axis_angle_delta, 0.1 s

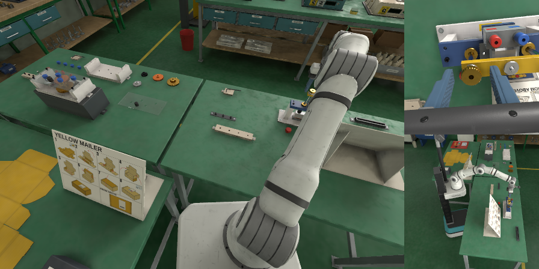R 648 -402 214, 0 0 -100, -37 -93 0, 48. Base. Head -2 53. Camera -3 147 764, 60 -2 -80, -4 -100 0

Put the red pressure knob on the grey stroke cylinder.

position: 0.0 0.0 0.6; rotation: -0.09 0.22 0.97 0.1
base: 0.0 0.0 0.0
head: 0.1 0.0
